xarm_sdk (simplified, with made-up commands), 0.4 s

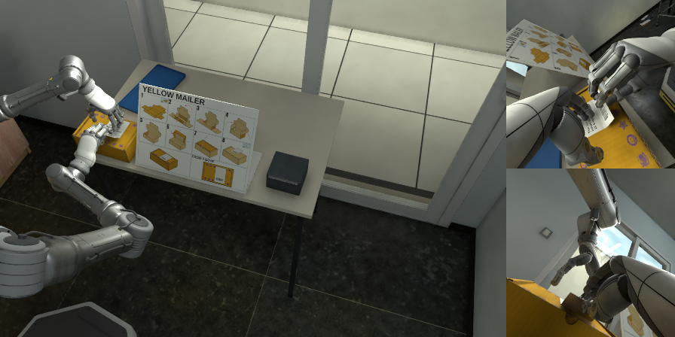R 645 139 896, 87 14 -46, 47 2 88, 13, tips 16 37 133, 25 67 135, 7 67 135, -11 67 131. L 694 181 885, -5 23 -97, -24 94 23, 59, tips 12 -13 134, 24 -87 136, 6 -89 135, -12 -89 131. Base. Camera -37 -855 2090, 53 30 -79, 49 -87 -1
right.set_servo_cartesian([645.5, 139.0, 896.1, 117.7, -2.9, 97.4])
right.set_gripper_position(108)
right.move_thumb(16.5, 37.3, 133.1)
right.move_index(25.2, 66.6, 135.4)
right.move_middle(6.6, 66.7, 134.9)
right.move_ring(-11.5, 67.1, 131.0)
left.set_servo_cartesian([694.2, 180.7, 884.8, 166.4, 0.5, -165.9])
left.set_gripper_position(482)
left.move_thumb(12.4, -13.0, 134.0)
left.move_index(24.3, -87.3, 136.0)
left.move_middle(6.2, -88.7, 135.4)
left.move_ring(-11.5, -89.3, 131.1)
base.move(0.0, 0.0, 0.0)

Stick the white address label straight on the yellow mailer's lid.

right.set_servo_cartesian([647.8, 139.6, 894.6, 117.9, -2.9, 97.4])
right.set_gripper_position(127)
right.move_thumb(16.3, 34.7, 133.8)
right.move_index(25.2, 66.5, 135.4)
right.move_middle(6.6, 66.2, 134.9)
right.move_ring(-11.4, 67.1, 131.0)
left.set_servo_cartesian([693.7, 181.4, 874.5, 165.0, 0.1, -165.9])
left.set_gripper_position(559)
left.move_thumb(12.6, -13.5, 134.0)
left.move_index(24.5, -99.2, 134.9)
left.move_middle(6.6, -96.0, 136.5)
base.move(0.1, -0.2, 0.0)
